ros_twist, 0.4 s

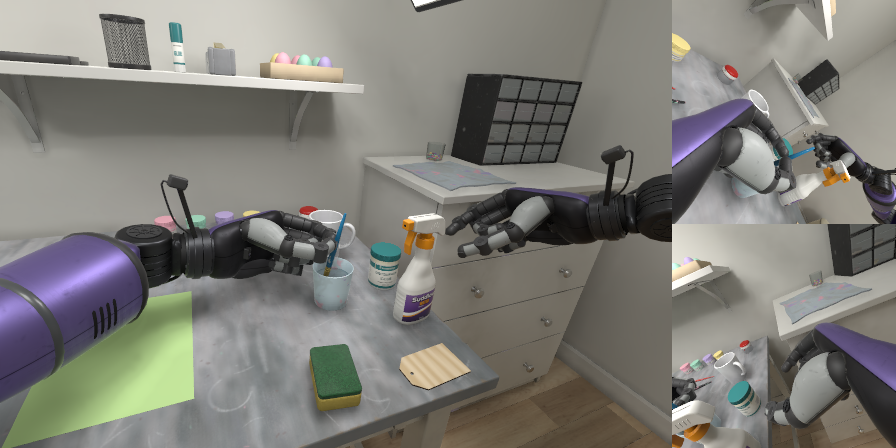R 741 -244 133, 35 75 -57, 90 -43 -1, 49, tips 26 30 218, 26 133 219, 11 76 130, -17 70 116, -38 68 105. L 775 45 137, -51 -86 -7, -86 50 13, 0, tips 29 -68 196, 32 -94 198, 11 -79 112, -18 -75 100, -38 -73 91. Camera 235 287 435, 84 -37 -39, -38 -92 6

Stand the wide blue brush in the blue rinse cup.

right_twist: {linear: {x: 0.000, y: 0.000, z: 0.000}, angular: {x: 0.00, y: 0.00, z: 0.00}}
right_gripper: {position: 0.048}
right_thumb: {thumb_x: 0.000, thumb_y: 0.000, thumb_z: 0.000}
right_index: {index_x: 0.000, index_y: 0.000, index_z: 0.000}
right_middle: {middle_x: 0.000, middle_y: 0.000, middle_z: 0.000}
right_ring: {ring_x: 0.000, ring_y: 0.000, ring_z: 0.000}
right_little: {little_x: 0.000, little_y: 0.000, little_z: 0.000}
left_twist: {linear: {x: 0.002, y: 0.001, z: -0.005}, angular: {x: 0.00, y: 0.00, z: 0.00}}
left_gripper: {position: 0.000}
left_thumb: {thumb_x: 0.000, thumb_y: 0.000, thumb_z: 0.000}
left_index: {index_x: 0.000, index_y: 0.000, index_z: 0.000}
left_middle: {middle_x: 0.000, middle_y: 0.000, middle_z: 0.000}
left_ring: {ring_x: 0.000, ring_y: 0.000, ring_z: 0.000}
left_little: {little_x: 0.000, little_y: 0.000, little_z: 0.000}
